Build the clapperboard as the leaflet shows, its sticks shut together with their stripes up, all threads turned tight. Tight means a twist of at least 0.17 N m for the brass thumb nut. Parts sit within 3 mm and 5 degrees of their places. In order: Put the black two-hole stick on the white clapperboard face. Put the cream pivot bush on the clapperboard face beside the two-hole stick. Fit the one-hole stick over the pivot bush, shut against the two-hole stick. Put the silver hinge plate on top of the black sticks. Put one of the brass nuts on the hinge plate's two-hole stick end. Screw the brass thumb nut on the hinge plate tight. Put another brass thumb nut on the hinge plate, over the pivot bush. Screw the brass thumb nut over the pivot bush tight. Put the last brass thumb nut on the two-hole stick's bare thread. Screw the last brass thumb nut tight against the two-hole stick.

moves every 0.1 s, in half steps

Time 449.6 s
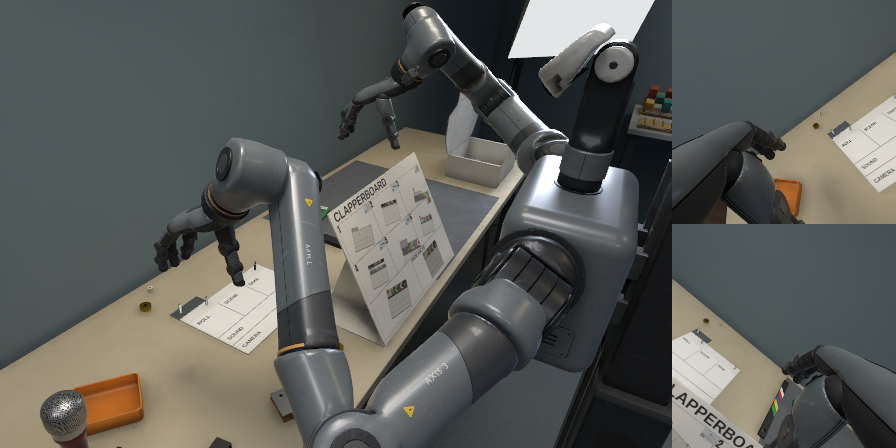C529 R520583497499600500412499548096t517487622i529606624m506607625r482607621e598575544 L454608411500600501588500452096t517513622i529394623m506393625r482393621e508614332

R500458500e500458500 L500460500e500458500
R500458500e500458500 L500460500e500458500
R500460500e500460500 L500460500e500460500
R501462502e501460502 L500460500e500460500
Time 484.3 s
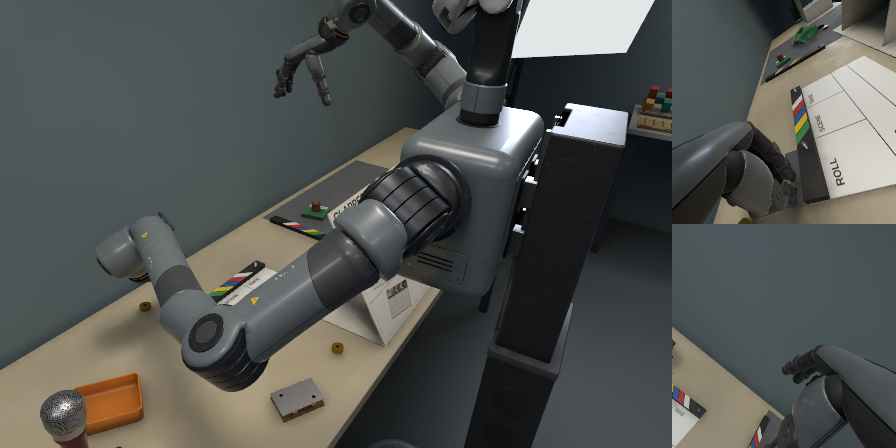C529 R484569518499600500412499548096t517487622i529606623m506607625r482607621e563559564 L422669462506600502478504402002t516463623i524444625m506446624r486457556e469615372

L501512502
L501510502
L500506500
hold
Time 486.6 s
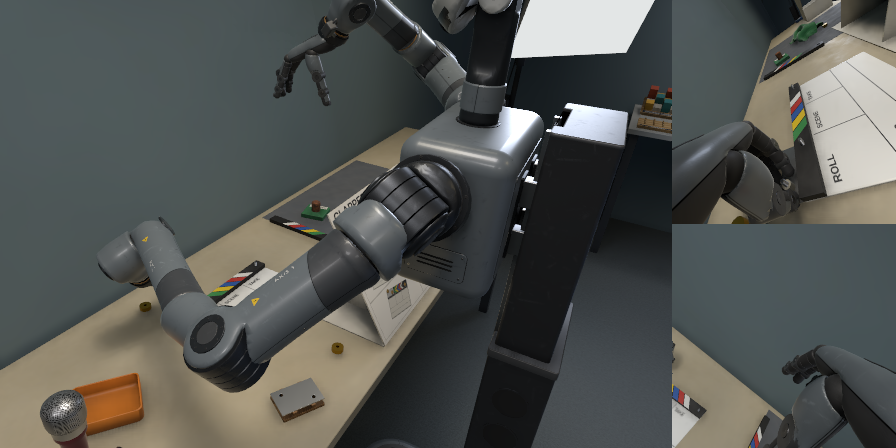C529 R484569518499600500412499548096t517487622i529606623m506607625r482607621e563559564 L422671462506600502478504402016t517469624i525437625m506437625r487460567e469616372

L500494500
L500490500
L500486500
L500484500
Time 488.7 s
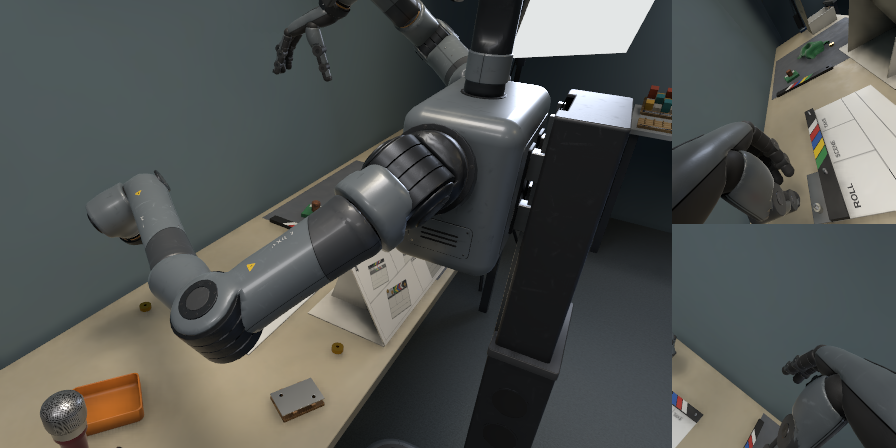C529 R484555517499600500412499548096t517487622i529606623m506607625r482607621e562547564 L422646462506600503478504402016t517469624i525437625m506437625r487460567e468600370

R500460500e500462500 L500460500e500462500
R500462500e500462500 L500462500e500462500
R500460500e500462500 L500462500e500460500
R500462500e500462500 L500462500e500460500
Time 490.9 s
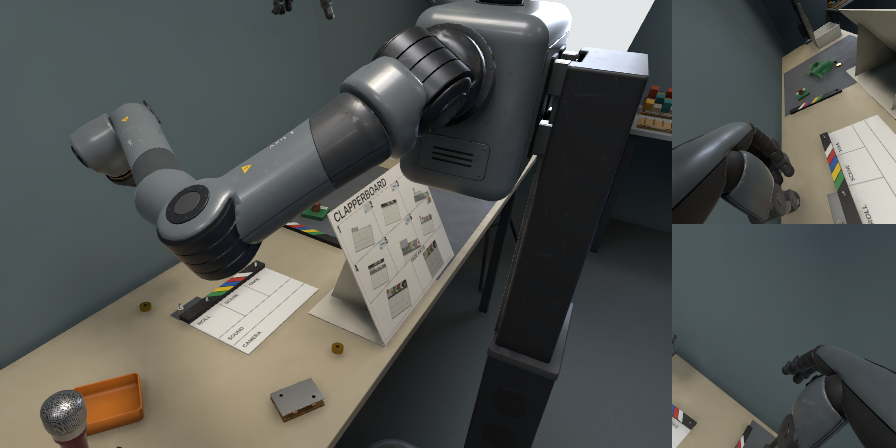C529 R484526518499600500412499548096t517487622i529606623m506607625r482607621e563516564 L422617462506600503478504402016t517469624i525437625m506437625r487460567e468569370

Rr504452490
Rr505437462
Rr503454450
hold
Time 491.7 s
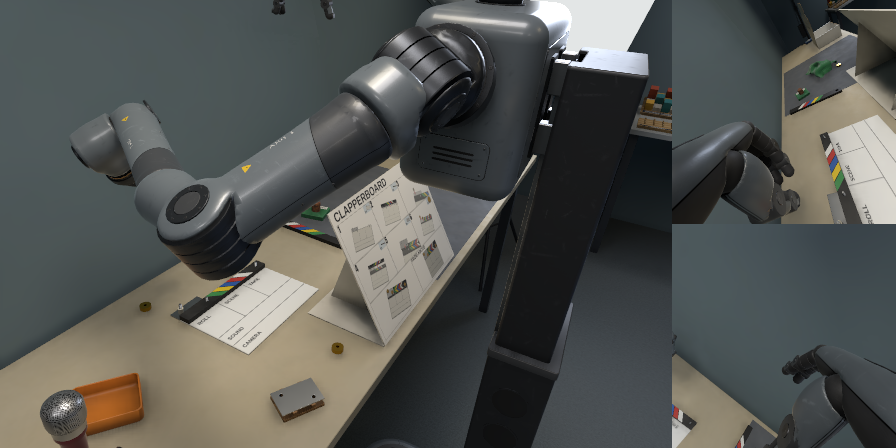C529 R484526518499600500412499548096t517487622i529606623m506607625r487541568e563516564 L422617462506600502478504402016t517469624i525437625m506437625r487460567e468569370

R500504493494500499500
R504508483489498497500e506500501
R506512475485498498500e508500502
R508514467479498497500e508500502
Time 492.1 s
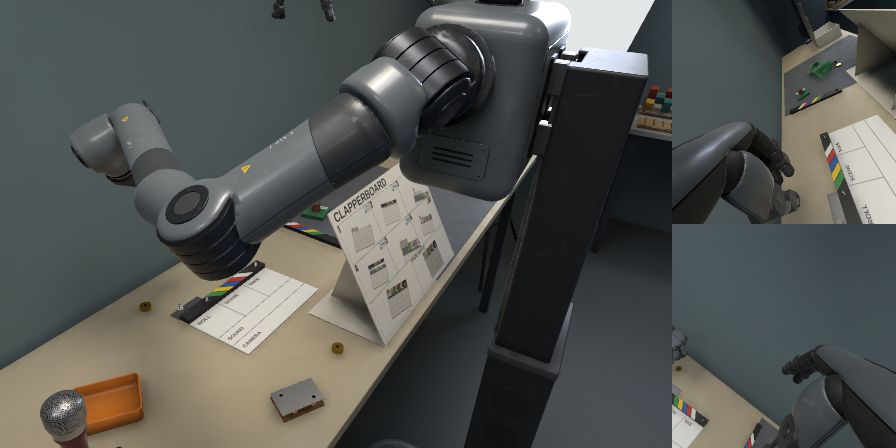C529 R485527514501600493412504547096t517487622i529606623m506607625r487541567e563516564 L422617462506600502478504402016t517469624i525437625m506437625r487460567e468569370

R510516456471498495500e508502502
R514516447464500492500e511500503
R517514440458502489500e514500503
R520508433450504489500e515502502
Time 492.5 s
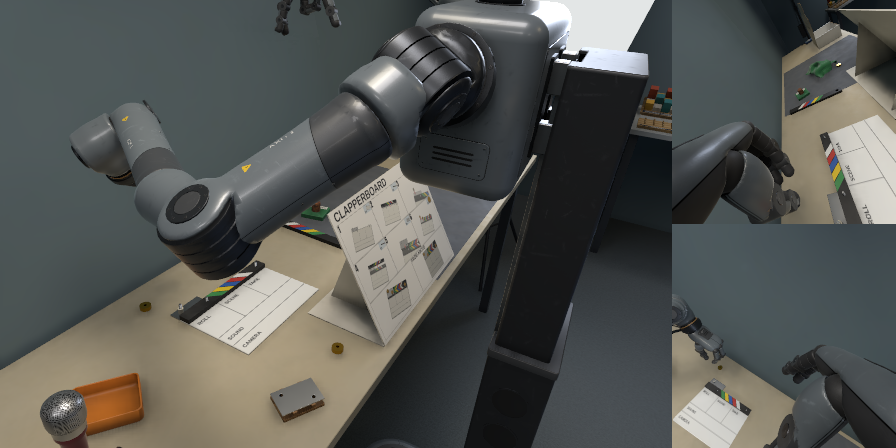C529 R488531502506595468413520544096t517487622i529606623m506607625r487541567e565516564 L422617462506600502478504402016t517469624i525437625m506437625r487460567e468569370

R524502428443508484500e521502503
R524492426437512478500e521500503
R522480427432518474500e517500501
R517468430426524469500e520502502
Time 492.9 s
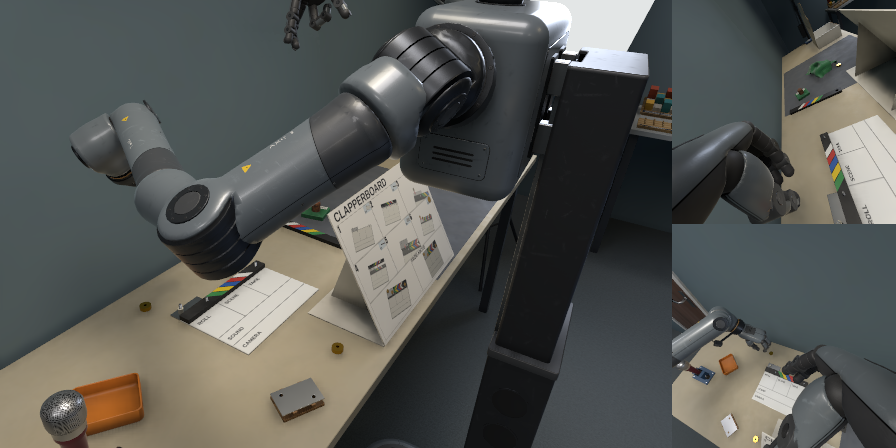C529 R493528485514569429422551535096t517487622i529606623m506607625r487541567e569516565 L422617462506600503478504402016t517469624i525437625m506437625r487460567e468569370

R510454437422530462500e523502502
R497442450418536457500e525502503
R483432468414542450500e523500500
R466428488413546444500e527502502
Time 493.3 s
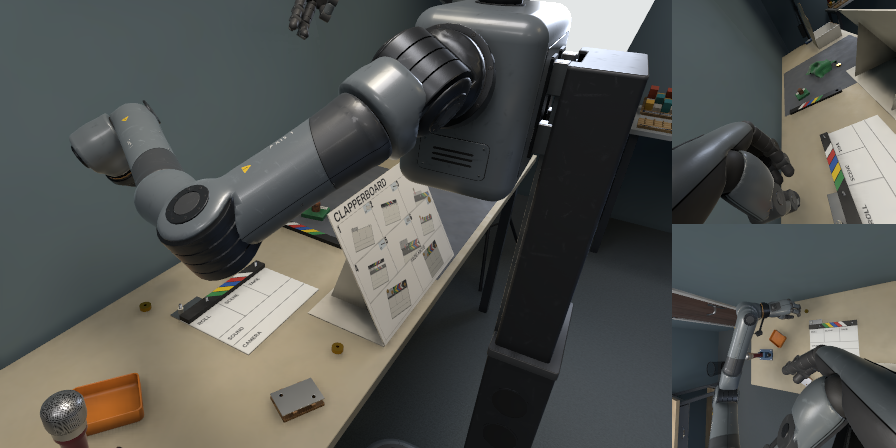C529 R492515473504513401450586510096t517487622i529606623m506607625r487541567e574516565 L422617462506600503478504402016t517469624i525437625m506437625r487460567e468569370

R451430509412548439500e527502502
R437436528411550438500e522506501
R423450543413550437500e515510502
R413472562414550434500e515508502
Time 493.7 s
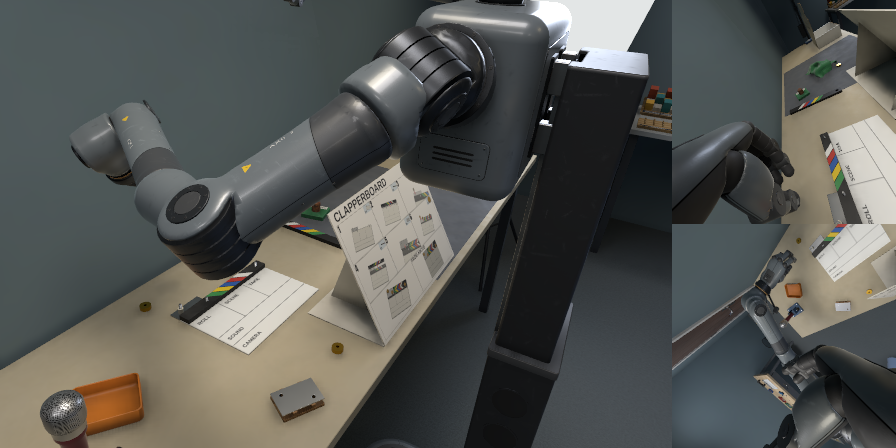C529 R478499478462459417488591461096t517487622i529606623m506607625r487541567e578517565 L422617462506600503478504402016t517469624i525437625m506437625r487460567e468569370

R408500579416552430500e514506500
R409534592421554427500e515510502
R416568603423554423500e513512501
R430600603428554420500e513512501
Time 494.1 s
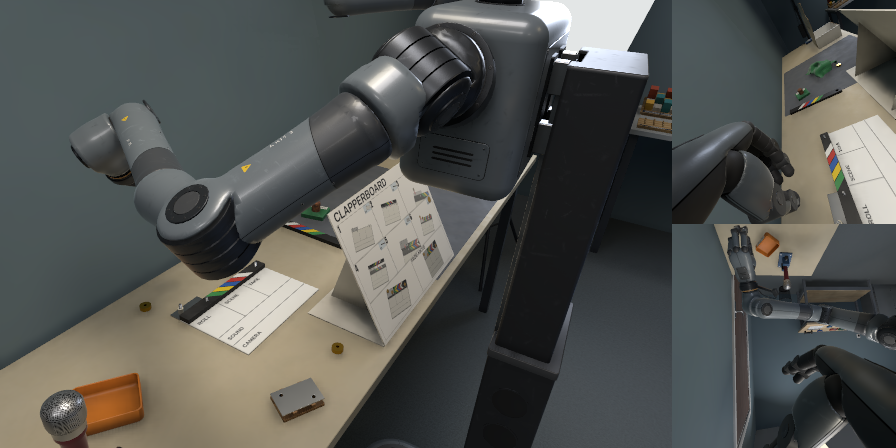C529 R457505499414458469504554416096t517487622i529606623m506607625r487541567e580518565 L422617462506600503478504402016t517469624i525437625m506437625r487460567e468569370

R447634600432554415500e513512501
R468668588430554407500e507510500
R494700573427554399500e501518502
R526722552428554394500e500524504
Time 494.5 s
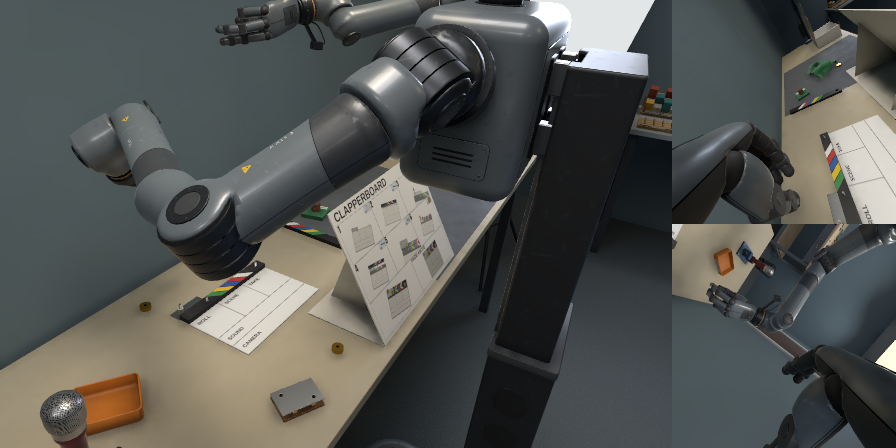C529 R449542520403521514487505401096t517487622i529606623m506607625r487541567e582521566 L422617462506600503478504402016t517469624i525437625m506437625r487460567e468569370

R555722534433556393500e498528504
R577700513437552400500
R579658502447548415500
R568614500458544434500
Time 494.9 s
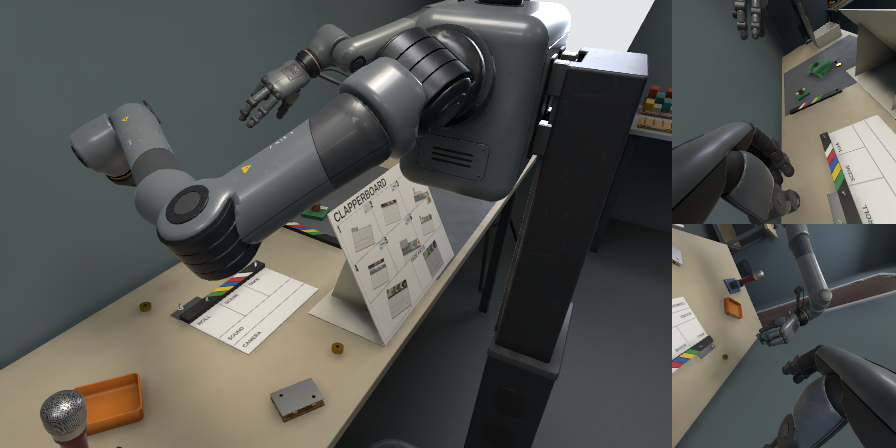C529 R465587525452586518445486418096t517487622i529606623m506607625r487541567e581527566 L422617462506600502478504402016t517469624i525437625m506437625r487460567e468569370

R554584499468540449500
R545568500475534457500
R538554500480528465500
R532544499484526470500
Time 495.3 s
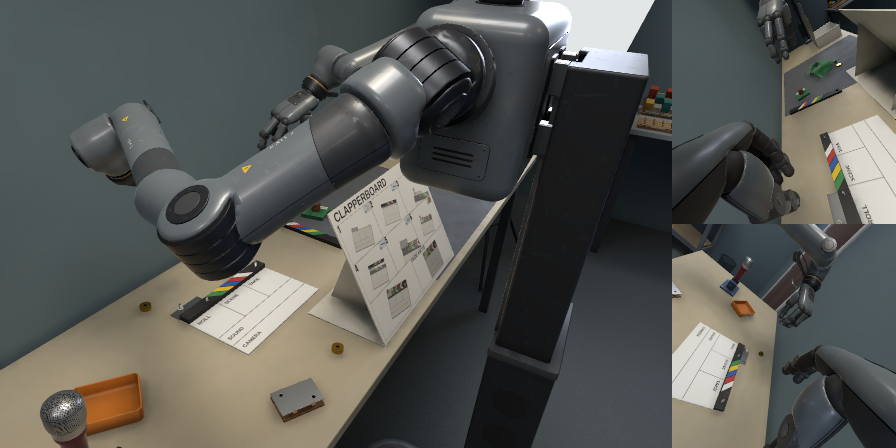C529 R476603524486599507422493438096t517487622i529606623m506607625r487541567e581530566 L422617462506600503478504402016t517469624i525437625m506437625r487460567e468569370

R525532498488520477500
R521522499490514485500
R513514499495508492500
R506506498498504497500
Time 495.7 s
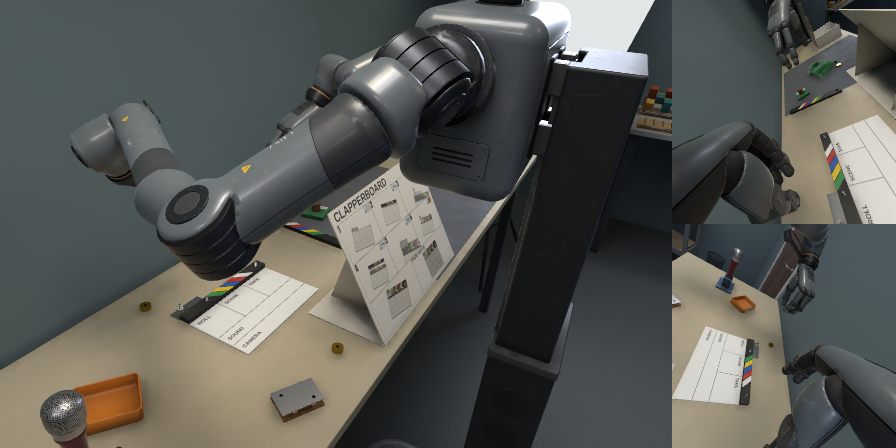C529 R481609524500600500415500448096t517487622i529606623m506607625r487541567e581532566 L422617462506600502478504402016t517469624i525437625m506437625r487460567e468569370

R500500500
hold
hold
R502510506500496500500t500501500i500499500m500499500 L509506492500496500500
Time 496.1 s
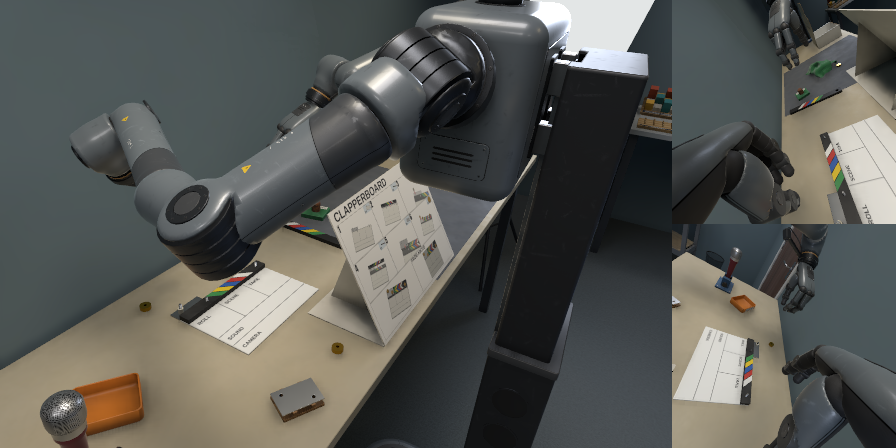C529 R481609524500600500414500448096t517487622i529606623m506607625r487541567e581532566 L422617462506600502478504402016t517469624i525437625m506437625r487460567e468569370

R502522515500494500500t500506502i499494501m500493500 L522514482500492500500
R504540526500488500500t500512502i499489501m500488500 L538524467500486500500
R505556535500482500500t500514502i499486501m500488500 L556532453501480502500
R506570543500478500500t500511500i499487500m500488500 L568540443499474503500
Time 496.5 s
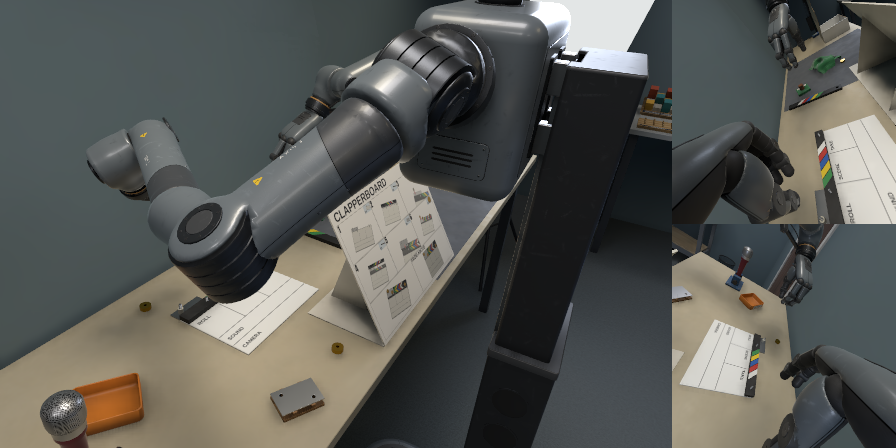C529 R482617529500600500419500441081t517498624i528595625m506596625r487541567e579534566 L429622456506600503488504401016t517469624i525437625m506437625r487460567e475570359

R509578551502476499500t500509499i499488500m500488500 L574544437498472501500
R508580554503474501500t500509499i499489500m500488500 L576546436498472501500
R505582553501474502500t500512500i499490500m500488500 L577546435498472501500
R507582552500474500500t500506500i500495500m500495500 L578546437498472501500
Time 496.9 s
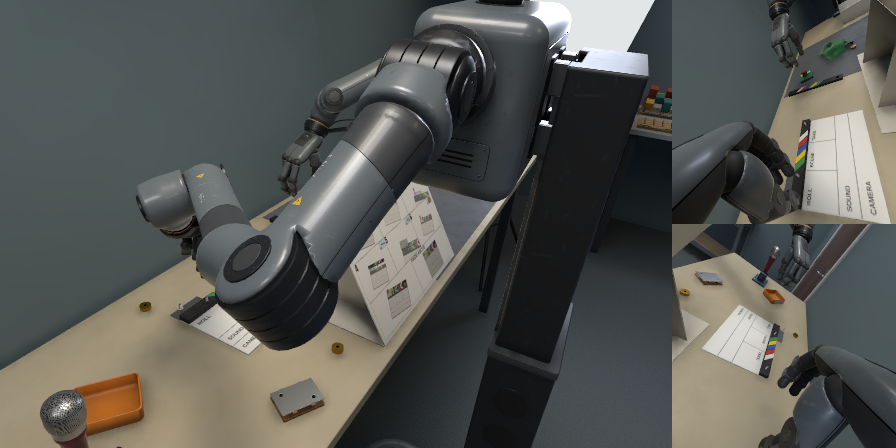C529 R483635540500600500432500427056t517509623i527581625m506582625r487541567e575543565 L445632441503600503510503401016t517469624i525437625m506437625r487460567e491568342

R509580551500476500500t500504500i500496500m500495500 L578546437498472501500e598494445
R507572545503478501500t500503500 L577546435498472501500e606498455
R507562538503482501500t500503500 L577544435498472501500e614500464
R505550527t500503500i500498500m500498500 L577546435498472501500e623502474
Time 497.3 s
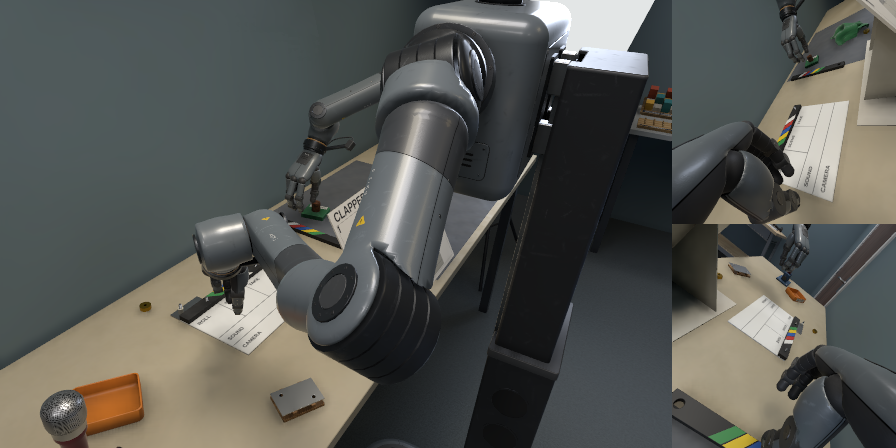C529 R485650550500600500444500417046t517515624i526577625m506578625r487541567e569554562 L462642427502600503531502405016t517469624i525437625m506437625r487460567e514567332

R506540517500496500500t500501500i500500499m500499500 L576546436498472501500
R506532513t500501500i500501500 L577546435497472502500
R505530511503498501500i500501500 L574546434497472502500
R504526510 L569542440497474499500
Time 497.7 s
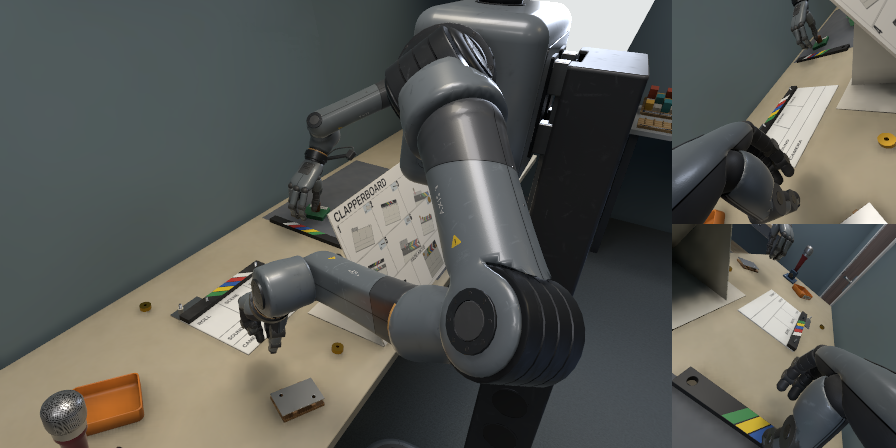C529 R486658553500600500446500416045t517516624i526577625m506577625r487541567e566560560 L478651413500600502550502414016t517469624i525437625m506437625r487460567e542566331

R503524508 L561538447497476499500
R502518503 L543528463498482501500
R502512503 L527518476498490501500
L511510488497496499500
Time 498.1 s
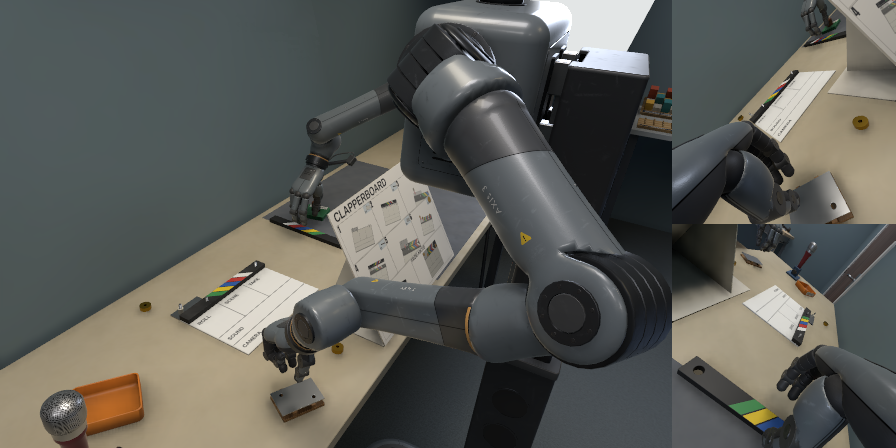C529 R487662554500600501446501416044t517516624i526577625m506577625r487541567e565562559 L488658405500600501562501421016t517469624i525437625m506437625r487460567e559564335

hold
hold
hold
hold
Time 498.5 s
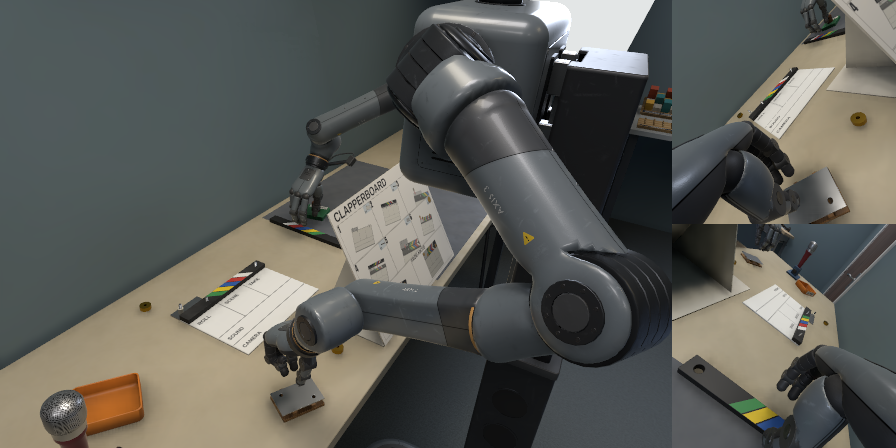C529 R486662554500600501446501416044t517516624i526577625m506577625r487541567e565562559 L488658404500600500562500422016t517469624i525437625m506437625r487460567e560564335

R500504500
R500512500
R501520497
R502526499
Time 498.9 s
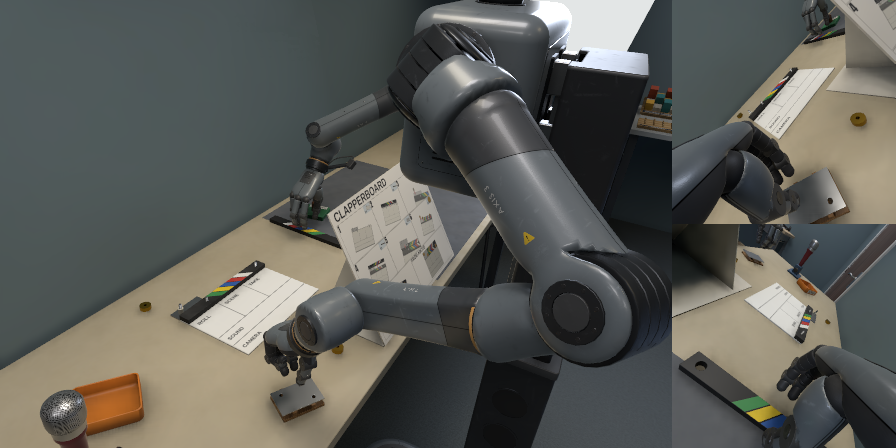C529 R487666554500600501446501416044t517516624i526577625m506577625r487541567e565564558 L488658404500600500562500422016t517469624i525437625m506437625r487460567e560564335

R502526499498502501500
R500524500e485512491
R500522500
R499518498
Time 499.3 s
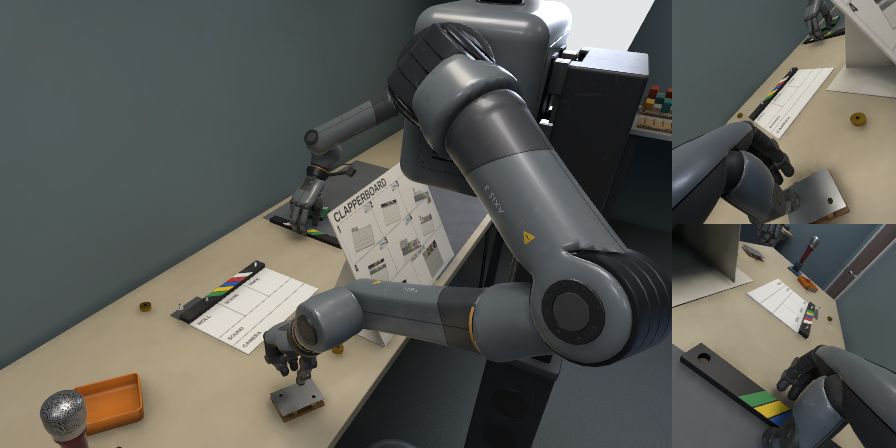C529 R487671554500600500446500416044t517516624i526577625m506577625r487541567e562567555 L488658404500600500562500422016t517469624i525437625m506437625r487460567e560564335

R501516497
R500512500
R501508502
R500506500
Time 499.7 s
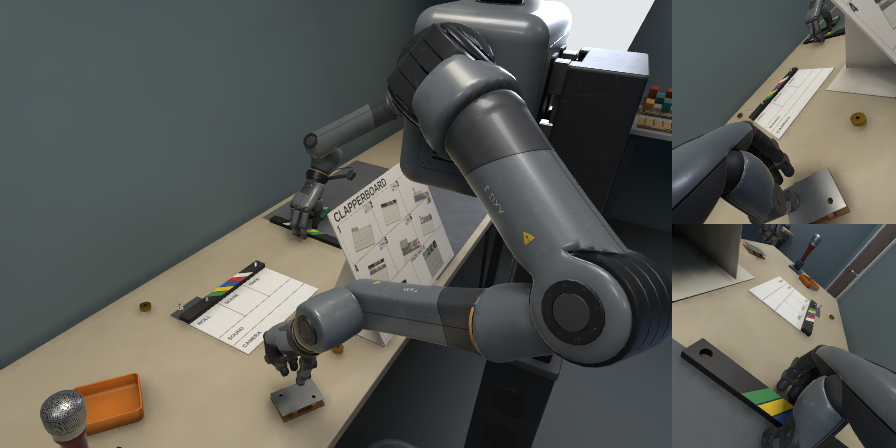C529 R487673554500600500446500416044t517516624i526577625m506577625r487541567e561568554 L488658404500600500562500422016t517469624i525437625m506437625r487460567e560564335

Rt499500500
R500504500 L500500500
Rm500501500
hold
Rt499503500i500497500m500497500
R500500500t499505500i500495500m500495500
R500494500
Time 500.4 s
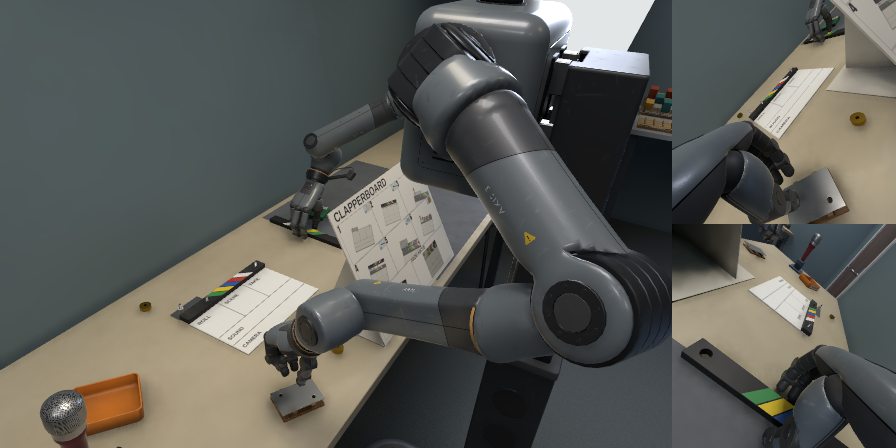C529 R487673554500600500446500416040t517518624i526575625m506575625r487541567e561568554 L488658404500600500562500422016t517469624i525437625m506437625r487460567e560564335

R499492498t500505500i500495500m500495500
R499492498t500504500i500495500m500495500
Rt500504500i500495500m500495500
R500498500t500504500i500495500m500495500
